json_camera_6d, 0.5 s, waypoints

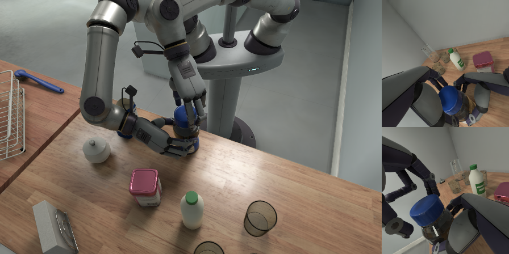R -19 17 706, 72 -6 69, 52 70 -48, 68, tips 16 6 137, 26 92 138, 6 89 138, -15 85 134. L -13 -40 649, 2 61 79, -49 -69 54, 73, tips 17 -7 137, 27 -96 138, 5 -96 138, -11 -31 88. Camera 654, -2 -61 -79
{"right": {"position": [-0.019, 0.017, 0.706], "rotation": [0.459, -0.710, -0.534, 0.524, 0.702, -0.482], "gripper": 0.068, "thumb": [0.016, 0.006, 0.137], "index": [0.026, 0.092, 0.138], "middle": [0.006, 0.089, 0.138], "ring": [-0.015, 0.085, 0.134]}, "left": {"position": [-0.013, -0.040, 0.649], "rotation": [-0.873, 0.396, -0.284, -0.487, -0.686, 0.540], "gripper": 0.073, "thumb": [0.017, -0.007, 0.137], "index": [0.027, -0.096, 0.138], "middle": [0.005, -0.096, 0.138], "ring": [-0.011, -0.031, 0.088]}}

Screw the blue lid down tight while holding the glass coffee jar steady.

{"right": {"position": [-0.019, 0.017, 0.705], "rotation": [0.459, -0.709, -0.536, 0.524, 0.703, -0.481], "gripper": 0.053, "thumb": [0.020, 0.050, 0.129], "index": [0.024, 0.065, 0.134], "middle": [0.005, 0.072, 0.134], "ring": [-0.014, 0.080, 0.133]}, "left": {"position": [-0.013, -0.040, 0.650], "rotation": [-0.873, 0.400, -0.279, -0.487, -0.684, 0.544], "gripper": 0.064, "thumb": [0.017, -0.012, 0.137], "index": [0.027, -0.091, 0.138], "middle": [0.005, -0.091, 0.138], "ring": [-0.011, -0.031, 0.088]}}
